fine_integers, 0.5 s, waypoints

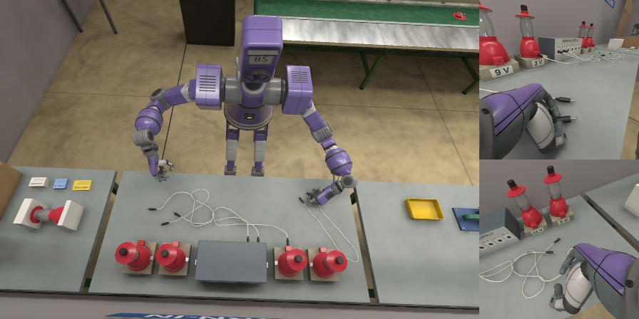R 341 -369 172, -2 70 -72, 74 -47 -48, 11, tips 17 28 106, 17 66 108, 6 43 74, -10 40 66. L 359 346 -2, -29 -49 -82, -86 51 0, 1, tips 18 -34 106, 19 -57 107, 6 -43 71, -10 -40 62. Base. Camera 833 -55 1254, -48 1 -88, -3 100 3
34145,-36947,17179,-21952,-9798,-3724,1129,1710,2820,10620,1739,6578,10761,631,4321,7374,-1013,4017,6557,35890,34550,-179,12742,-22494,3976,85,1793,-3424,10567,1906,-5700,10721,626,-4318,7094,-1007,-4017,6239,0,0,0

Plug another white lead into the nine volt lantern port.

34146,-36938,17188,-21952,-9800,-3723,1163,1703,2838,10619,1723,6550,10753,629,4331,7395,-1016,4046,6513,37266,34667,4032,15507,-20751,4346,0,1804,-3769,10433,1968,-5246,10599,633,-4321,6589,-1007,-4071,5844,2,14,0
